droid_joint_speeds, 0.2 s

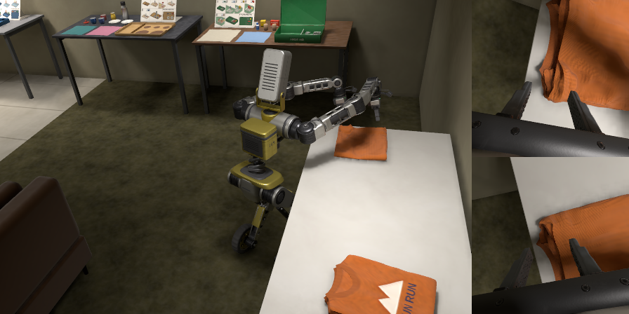R joints 106 26 -115 44 98 -92 79, 600 -340 883, 0 -26 -97, -91 -41 11, 60. L joints 97 -20 -85 31 102 -81 -14, 522 -174 881, 2 -32 -95, -90 -41 12, 58. Torso joints 260. Base. Camera -1447 -1219 2133, 58 59 -57, 67 -74 -9

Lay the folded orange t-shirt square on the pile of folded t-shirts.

[-0.30, -0.05, 0.06, -0.22, 0.01, 0.05, -0.11, 0.46, -0.22, -0.25, -0.05, -0.42, -0.07, -0.14, -0.20, 0.47, 0.000, 0.000, 0.000, 0.00]
